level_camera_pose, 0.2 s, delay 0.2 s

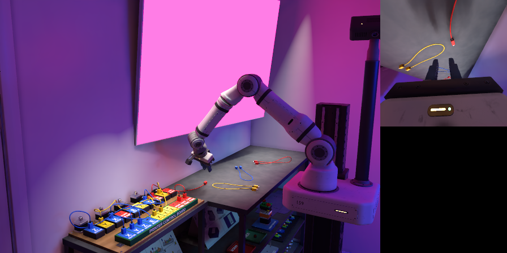R 89 536 1754, 27 80 53, -74 -17 65, 25. Base. Camera 654, 0 18 98, 100 0 0
R522634688527580553426483565025 B500500500

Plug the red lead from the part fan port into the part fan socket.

R518641696537564567415493553025
